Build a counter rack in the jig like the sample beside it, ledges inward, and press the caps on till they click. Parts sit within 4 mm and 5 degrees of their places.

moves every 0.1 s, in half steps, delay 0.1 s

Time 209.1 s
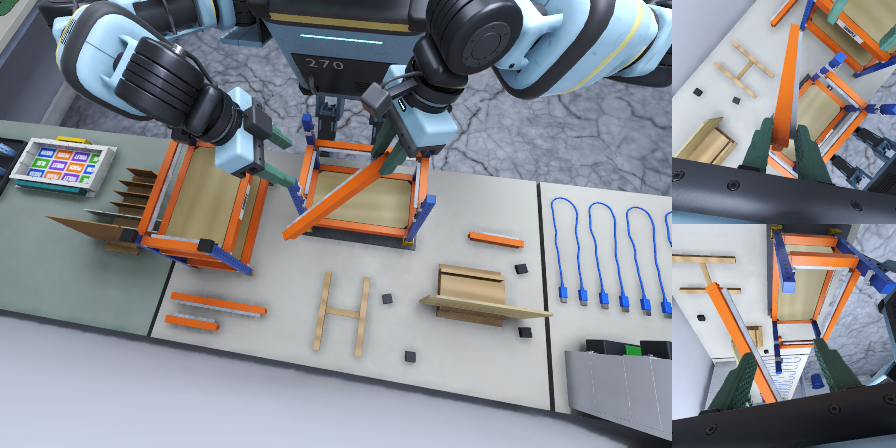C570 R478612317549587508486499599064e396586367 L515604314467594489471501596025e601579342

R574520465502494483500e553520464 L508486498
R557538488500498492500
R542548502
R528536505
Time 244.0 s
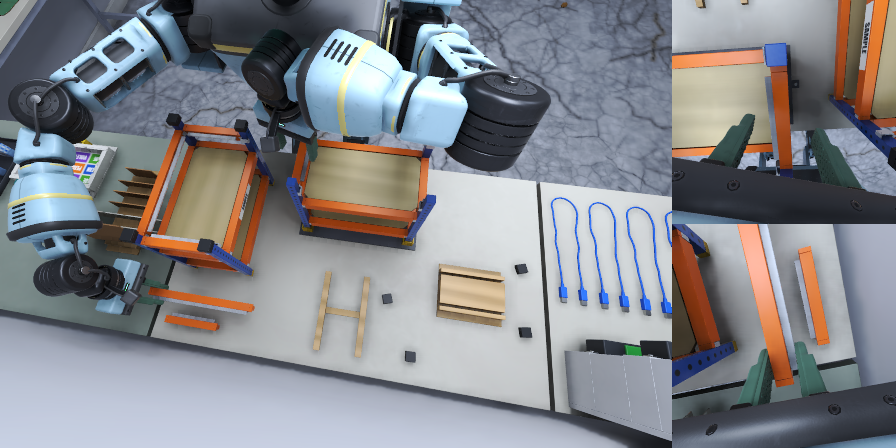C570 R385685275526596496484501401025e361613350 L474637342499600500413499550064e546581314

R500370500 L486472487499578502500
R502370499e508438508 L486472487498578501500e488512495
R502368499e514438505 L486472487498578501500e487506497
R505370503500498500500e516444504 L486472487498578501500
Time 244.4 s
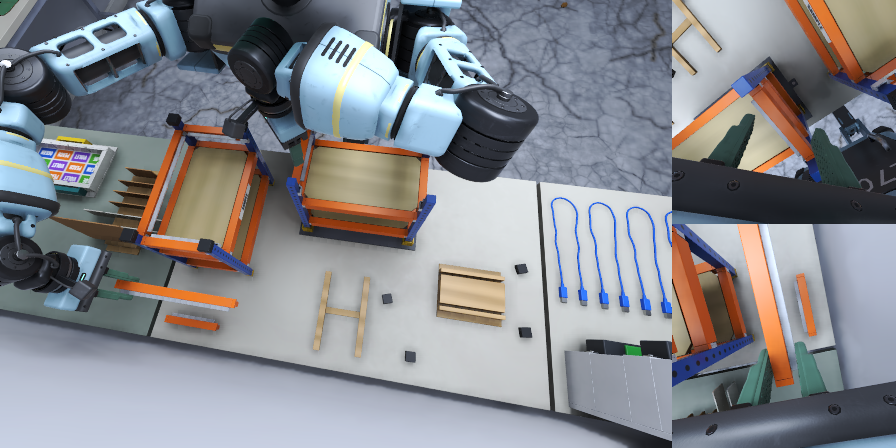C570 R385656275526596496484501401025e361599353 L471631339498600499454500589064e544584312

R518376512500492500500e517446504 L488472487496576501500
R535382524501484502500 L486470487496578501500
R559402543499474504500 L487470489496578501500
R579424558497464505500 L487470489496578499500e493488504
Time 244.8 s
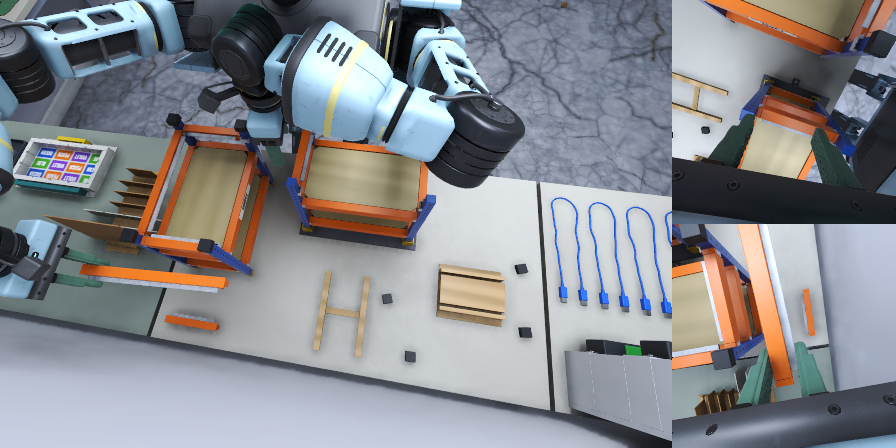C570 R391630278525597499492500400025e365587354 L468625336496600499511502599064e541586311

R592456569498456507500 L486472487496576499500e496480507
R602478575500452506500 L486470487496578499500e497472511
R605492576501450504500 L486472487496578499500e494480508
R605496576501452502500 L486472487496578499500e494478510
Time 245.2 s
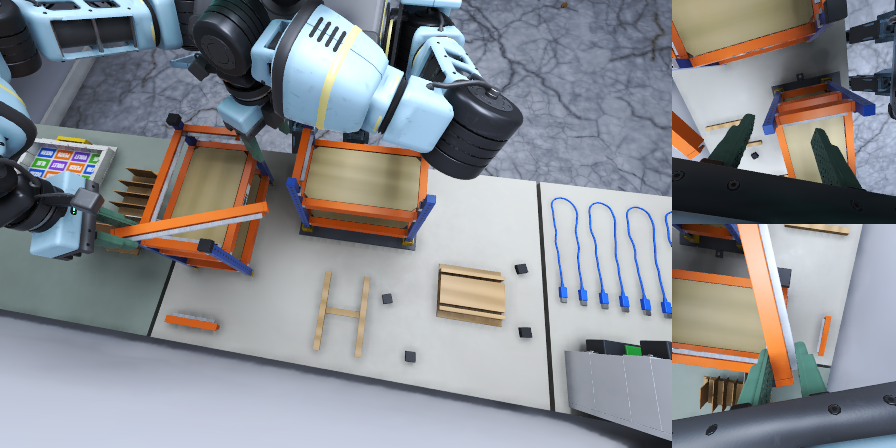C570 R411621293519598504525500403025e366578359 L465618334496600497563505577064e539583312

R602488575501452502500 L486472487496578499500e497476511
R594472568502456501500 L488470487496576499500e497474513
R565452545502470501500 L488470487496576499500e497478511
R532444521502486499500 L486472487494578500500e492480510
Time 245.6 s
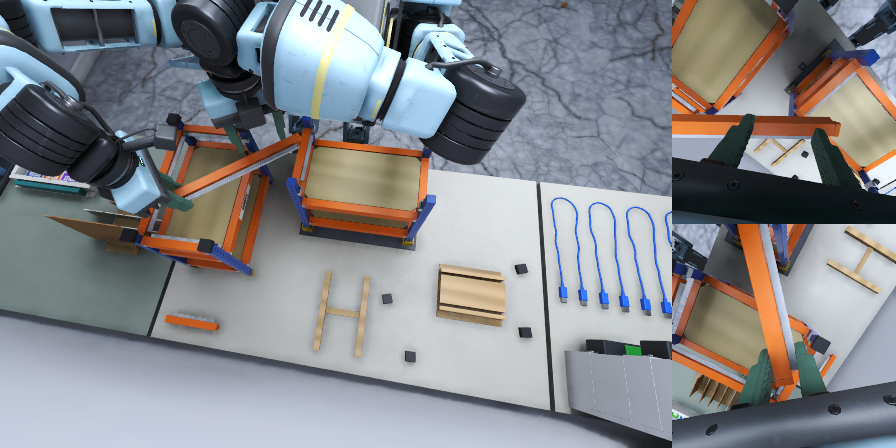C570 R431617308514598511556501417025e370574358 L463612331495600497595506531064e538578315

R510460506 L484470488494578500500e487490505
L484472488493578498500e481504499
L486474487493578498500e473518492
L488472487493578498500e471518493
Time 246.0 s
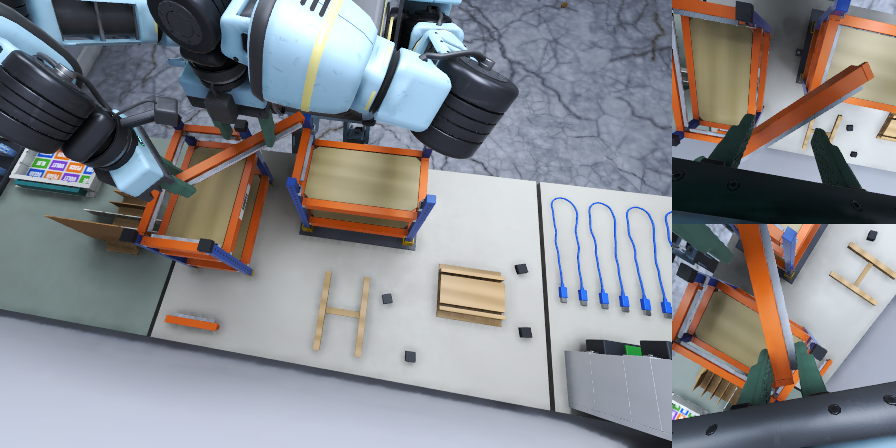C570 R434611309514598511558501419025e374570358 L460606328493600495596505473064e535576316

L488474487493576498500
L486480487493572498500
L487510489496556499500e494502500
L487544491498538499500e511494501
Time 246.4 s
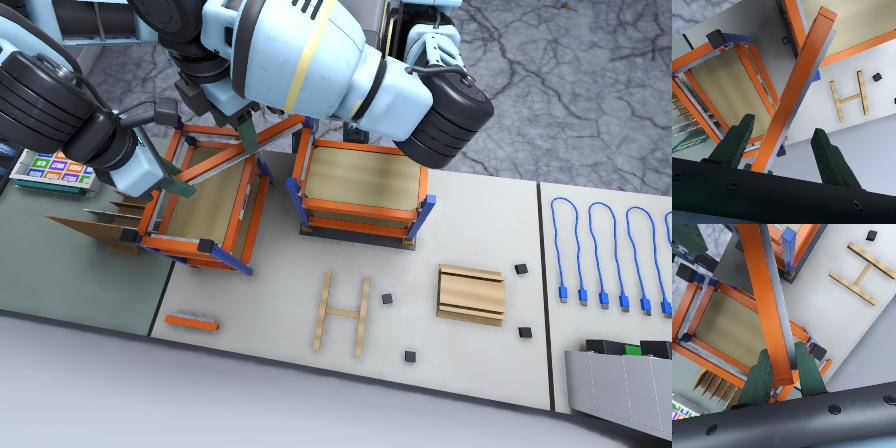C570 R434611309514598511558501419025e374570358 L457601325492600495568502427064e529580315

L492560494498520499500e521490503
L497556497e516496500
L499536498e510504497
hold
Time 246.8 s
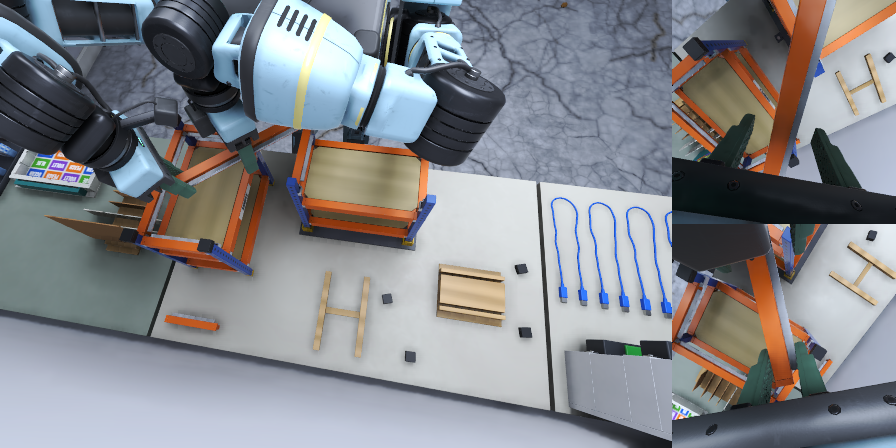C570 R434610309514598511558501419025e374570358 L455613324492600494558500419064e532579315

hold
hold
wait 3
R502500499
hold
